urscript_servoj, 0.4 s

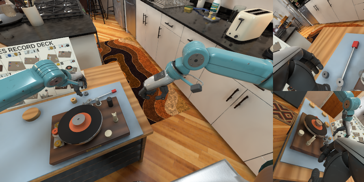R joints 68 63 -64 124 87 -61 -14, 407 -176 172, 0 0 -100, 35 94 0, 10, tips 18 29 106, 18 65 107, 6 43 75. L joints 81 30 -85 85 49 -60 49, 608 113 113, 0 1 -100, -97 25 1, 37, tips 15 -21 124, 24 -73 125, 6 -73 125. Torso joints 309. Base. Head -18 49. Camera 142 -24 561, 63 -20 -75, -30 -95 0
servoj([1.1817, 1.0929, -1.1098, 2.1573, 1.5240, -1.0668, -0.2416]) # right
rq_move(228) # right
set_thumb([0.018, 0.029, 0.106]) # right
set_index([0.018, 0.065, 0.107]) # right
set_middle([0.006, 0.043, 0.075]) # right
servoj([1.4170, 0.5181, -1.4789, 1.4887, 0.8607, -1.0449, 0.8531]) # left
rq_move(156) # left
set_thumb([0.015, -0.021, 0.124]) # left
set_index([0.024, -0.073, 0.125]) # left
set_middle([0.006, -0.073, 0.125]) # left
set_torso([0.309])
set_base([0.000, 0.000, 0.0000])
set_head([-0.3098, 0.8478])

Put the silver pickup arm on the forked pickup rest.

servoj([1.1810, 1.0933, -1.1099, 2.1575, 1.5240, -1.0659, -0.2419]) # right
rq_move(229) # right
servoj([1.3928, 0.4165, -1.4883, 1.4144, 0.7060, -1.1957, 1.1734]) # left
rq_move(155) # left
set_thumb([0.015, -0.020, 0.124]) # left
set_middle([0.006, -0.073, 0.126]) # left
set_base([0.000, 0.000, 0.0001])
